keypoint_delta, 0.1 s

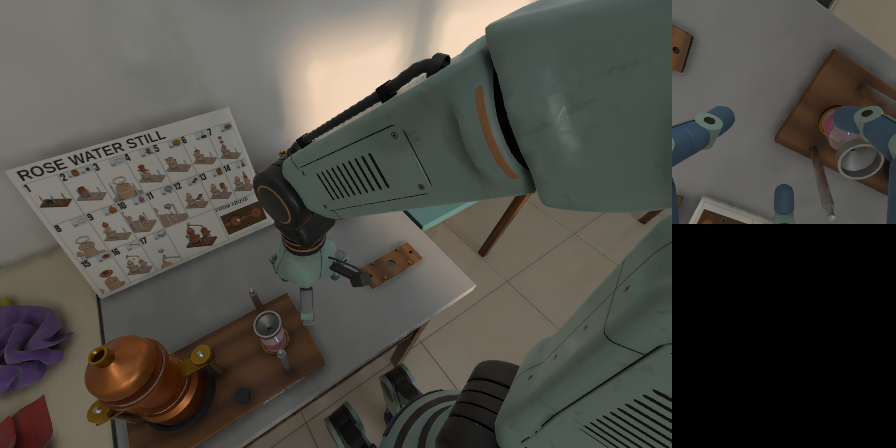R -46 482 242, -2 100 1, -85 -1 -52, 86, tips 0 -51 146, 44 25 146, -44 25 147. Base. Camera 627, 0 78 63, 100 0 0

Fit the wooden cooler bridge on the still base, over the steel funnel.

R541513530506499505499501500t500500500i500500500m500500500 B500500500
